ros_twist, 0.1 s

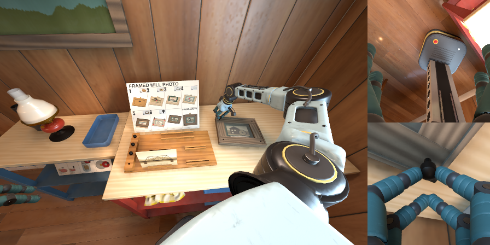R 461 -591 65, 24 -4 -97, 19 98 0, 11, tips 18 -14 129, 19 14 130, -19 4 130, -19 -5 130. L 392 278 267, 0 0 -100, 32 -95 0, 112, tips 19 66 131, 19 -66 131, -19 -66 131, -19 66 131. Base. Head -36 46. Camera 117 -48 619, 56 -41 -72, -59 -81 0

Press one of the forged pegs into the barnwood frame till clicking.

right_twist: {linear: {x: 0.003, y: -0.010, z: -0.038}, angular: {x: 0.00, y: 0.00, z: 0.00}}
right_gripper: {position: 0.000}
right_thumb: {thumb_x: -0.001, thumb_y: 0.022, thumb_z: -0.032}
right_index: {index_x: 0.000, index_y: -0.030, index_z: -0.050}
right_middle: {middle_x: 0.000, middle_y: -0.021, middle_z: -0.061}
right_ring: {ring_x: 0.000, ring_y: 0.021, ring_z: -0.060}
left_twist: {linear: {x: -0.001, y: 0.005, z: -0.001}, angular: {x: 0.00, y: 0.00, z: 0.00}}
left_gripper: {position: 0.112}
left_thumb: {thumb_x: 0.000, thumb_y: 0.000, thumb_z: 0.000}
left_index: {index_x: 0.000, index_y: 0.000, index_z: 0.000}
left_middle: {middle_x: 0.000, middle_y: 0.000, middle_z: 0.000}
left_ring: {ring_x: 0.000, ring_y: 0.000, ring_z: 0.000}
cmd_vel: {linear: {x: 0.000, y: 0.000}, angular: {z: 0.00}}
head: {pan: 0.00, tilt: 0.00}
